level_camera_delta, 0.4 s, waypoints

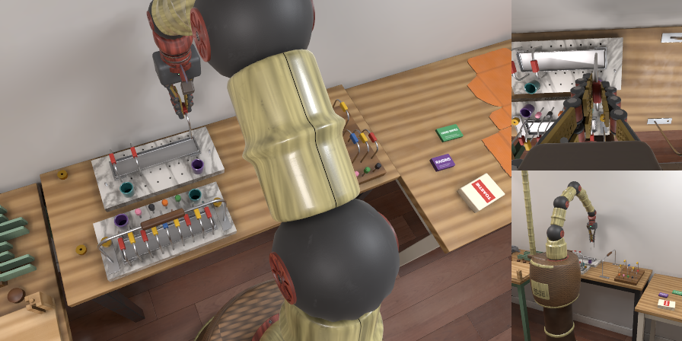R -103 788 572, 1 100 -1, 92 -1 40, 11. Base. Camera 1005, 9 89 45, 99 -10 0

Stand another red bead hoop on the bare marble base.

R460585490500500501489 B500500500
